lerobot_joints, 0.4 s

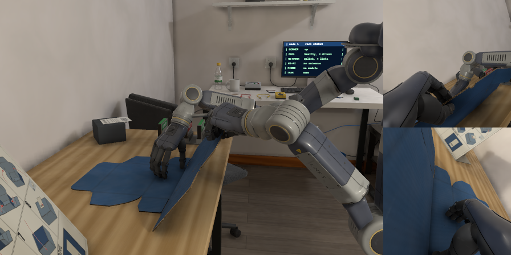R joints 6 55 -26 52 50 -78 -50, 630 -57 817, 2 0 -100, 43 90 1, 75, tips 16 2 124, 21 92 125, 4 91 125, -12 92 122, -28 93 107. L joints 10 14 -5 122 49 -72 -12, 471 64 976, 34 -59 -73, -74 32 -59, 0, tips 16 -40 123, 20 -55 125, 5 -52 124, -13 -52 121, -28 -52 110. Torso joints 501. Base. Camera 391 929 1238, 17 -95 -27, -98 -17 -1
{"right_j1.pos": 6.4, "right_j2.pos": 55.3, "right_j3.pos": -25.9, "right_j4.pos": 52.0, "right_j5.pos": 49.8, "right_j6.pos": -78.2, "right_j7.pos": -50.0, "right_grip.pos": 78, "right_thumb_x.pos": 15.6, "right_thumb_y.pos": 1.9, "right_thumb_z.pos": 123.9, "right_index_x.pos": 21.0, "right_index_y.pos": 91.8, "right_index_z.pos": 125.1, "right_middle_x.pos": 4.1, "right_middle_y.pos": 91.3, "right_middle_z.pos": 125.2, "right_ring_x.pos": -12.4, "right_ring_y.pos": 92.3, "right_ring_z.pos": 121.7, "right_little_x.pos": -28.0, "right_little_y.pos": 93.3, "right_little_z.pos": 107.4, "left_j1.pos": 9.9, "left_j2.pos": 14.0, "left_j3.pos": -5.2, "left_j4.pos": 122.2, "left_j5.pos": 49.5, "left_j6.pos": -72.5, "left_j7.pos": -11.9, "left_grip.pos": 0, "left_thumb_x.pos": 15.9, "left_thumb_y.pos": -40.2, "left_thumb_z.pos": 123.1, "left_index_x.pos": 20.0, "left_index_y.pos": -54.9, "left_index_z.pos": 125.1, "left_middle_x.pos": 4.7, "left_middle_y.pos": -51.7, "left_middle_z.pos": 124.0, "left_ring_x.pos": -12.5, "left_ring_y.pos": -52.2, "left_ring_z.pos": 120.9, "left_little_x.pos": -28.0, "left_little_y.pos": -52.2, "left_little_z.pos": 109.6, "t1.pos": 501.4, "forward.pos": 0.0, "left.pos": 0.0, "turn_left.pos": 0.0}

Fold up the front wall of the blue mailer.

{"right_j1.pos": 6.3, "right_j2.pos": 55.2, "right_j3.pos": -26.2, "right_j4.pos": 52.3, "right_j5.pos": 49.5, "right_j6.pos": -79.2, "right_j7.pos": -49.4, "right_grip.pos": 80, "right_thumb_x.pos": 13.5, "right_thumb_y.pos": 3.8, "right_thumb_z.pos": 124.8, "right_index_x.pos": 20.9, "right_index_y.pos": 91.8, "right_index_z.pos": 124.8, "right_middle_x.pos": 3.9, "right_middle_y.pos": 97.8, "right_middle_z.pos": 126.1, "right_ring_x.pos": -12.5, "right_ring_y.pos": 92.2, "right_ring_z.pos": 121.7, "right_little_x.pos": -28.0, "right_little_y.pos": 93.4, "right_little_z.pos": 107.4, "left_j1.pos": 11.3, "left_j2.pos": -12.8, "left_j3.pos": -3.6, "left_j4.pos": 125.6, "left_j5.pos": 66.2, "left_j6.pos": -56.3, "left_j7.pos": -46.3, "left_grip.pos": 0, "left_thumb_x.pos": 15.9, "left_thumb_y.pos": -56.8, "left_thumb_z.pos": 116.3, "left_index_x.pos": 19.8, "left_index_y.pos": -42.7, "left_index_z.pos": 120.2, "left_middle_x.pos": 4.3, "left_middle_y.pos": -50.8, "left_middle_z.pos": 122.6, "left_ring_x.pos": -12.5, "left_ring_y.pos": -50.5, "left_ring_z.pos": 120.9, "left_little_x.pos": -27.9, "left_little_y.pos": -52.2, "left_little_z.pos": 109.6, "t1.pos": 500.8, "forward.pos": 0.1, "left.pos": 0.1, "turn_left.pos": 0.0}
